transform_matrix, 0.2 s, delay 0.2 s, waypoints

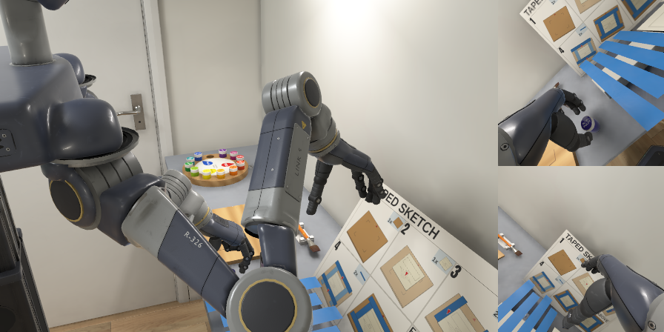R 474 -257 304, 0 0 -100, 100 -1 0, 96, tips 15 -12 123, 21 106 124, 4 106 125, -13 107 122, -28 104 102. L 342 -42 57, 1 0 -100, -95 32 0, 43, tips 15 -18 124, 24 -75 126, 7 -76 125, -10 -40 66, -21 -39 59. Base. Camera 47 -776 673, 39 82 -41, 90 -44 -2
right matrix: 0.009 1.000 -0.001 0.474 1.000 -0.009 0.002 -0.257 0.002 -0.001 -1.000 0.304; gripper: 0.096; thumb: 0.015 -0.012 0.123; index: 0.021 0.106 0.124; middle: 0.004 0.106 0.125; ring: -0.013 0.107 0.122; little: -0.028 0.104 0.102
left matrix: -0.317 -0.949 0.005 0.342 -0.949 0.317 0.004 -0.042 -0.005 -0.003 -1.000 0.057; gripper: 0.043; thumb: 0.015 -0.018 0.124; index: 0.024 -0.075 0.126; middle: 0.007 -0.076 0.125; ring: -0.010 -0.040 0.066; little: -0.021 -0.039 0.059
base: 0.000 0.000 0.000

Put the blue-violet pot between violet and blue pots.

right matrix: 0.001 1.000 -0.002 0.474 1.000 -0.001 0.000 -0.257 0.000 -0.002 -1.000 0.304
left matrix: -0.316 -0.949 0.006 0.342 -0.949 0.316 0.004 -0.042 -0.006 -0.004 -1.000 0.044; gripper: 0.033; thumb: 0.015 -0.023 0.124; index: 0.024 -0.069 0.126; middle: 0.007 -0.071 0.125; ring: -0.010 -0.040 0.064
